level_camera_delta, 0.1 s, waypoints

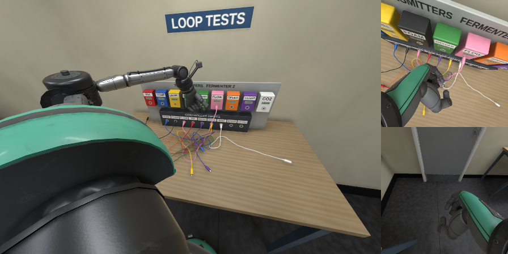R 563 381 -172, 13 89 44, 80 17 -58, 10, tips 18 29 106, 18 65 108, 7 43 74, -10 40 66, -22 39 59. L 57 341 533, 66 65 -37, 26 -67 -70, 12, tips 18 -28 107, 18 -66 108, 7 -43 74, -10 -40 66, -21 -39 59. Base. Head 51 37. Camera 559, -4 64 77, 100 6 0

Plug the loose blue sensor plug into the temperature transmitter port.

R500500499500501500501t500500500i500500500m500500500r500500500l500500500 L492508488500528500499t500500500i500501500m500499499r500500500l500500499 B500500500 E498500
